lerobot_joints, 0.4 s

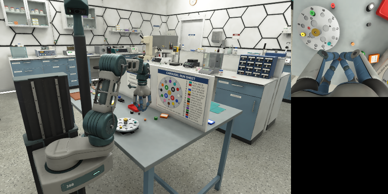R joints -66 -49 16 92 1 72 47, -32 512 976, 0 1 -100, 40 92 1, 10, tips 0 -15 157, 15 0 157, 0 14 158, -15 0 157. Torso joints 538. Base. Camera 762 -120 1407, -73 60 -33, 63 77 2
{"j1.pos": -65.8, "j2.pos": -48.7, "j3.pos": 16.4, "j4.pos": 91.5, "j5.pos": 1.3, "j6.pos": 71.6, "j7.pos": 46.8, "grip.pos": 6, "thumb_x.pos": 0.0, "thumb_y.pos": -14.6, "thumb_z.pos": 157.2, "index_x.pos": 14.6, "index_y.pos": 0.0, "index_z.pos": 157.1, "middle_x.pos": 0.0, "middle_y.pos": 14.5, "middle_z.pos": 157.8, "ring_x.pos": -14.8, "ring_y.pos": 0.0, "ring_z.pos": 157.1, "t1.pos": 538.5, "forward.pos": 0.0, "left.pos": 0.0, "turn_left.pos": 0.0}

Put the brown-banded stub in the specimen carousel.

{"j1.pos": -65.3, "j2.pos": -61.8, "j3.pos": -0.4, "j4.pos": 114.5, "j5.pos": 0.2, "j6.pos": 65.7, "j7.pos": 69.6, "grip.pos": 0, "thumb_x.pos": 0.0, "thumb_y.pos": -8.9, "thumb_z.pos": 154.7, "index_x.pos": 6.6, "index_y.pos": 0.0, "index_z.pos": 153.1, "middle_x.pos": 0.0, "middle_y.pos": 4.9, "middle_z.pos": 153.1, "ring_x.pos": -6.0, "ring_y.pos": 0.0, "ring_z.pos": 152.5, "t1.pos": 538.4, "forward.pos": -0.1, "left.pos": 0.0, "turn_left.pos": 0.0}
